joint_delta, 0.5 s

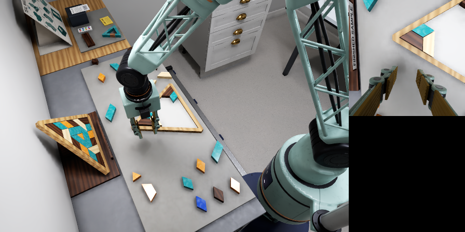R joints -7 27 117 -1 36 61, 676 74 108, 0 -2 -100, -79 -61 1, 49. Torso joints 72. Base. Camera 402 526 926, 19 -55 -81, -95 -31 -1

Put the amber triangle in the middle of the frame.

R404513484517503648500 B500500500
